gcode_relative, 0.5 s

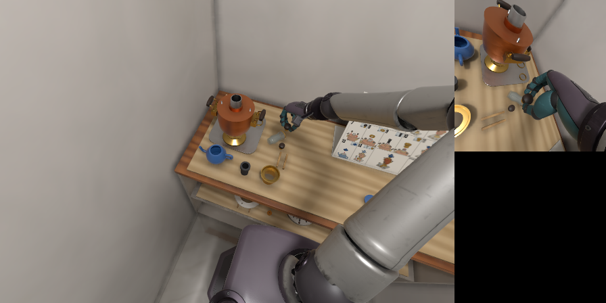R 568 134 203, -1 1 -100, 66 76 0, 20, tips 14 27 124, 24 62 125, 6 62 125, -10 43 56, -22 42 50. Base. Camera 6 177 858, 48 18 -86, 35 -94 0

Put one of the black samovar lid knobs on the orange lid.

G91 G1 X-1.8 Y95.3 Z75.0 A0.6 B0.6 C-3.9 S4.9
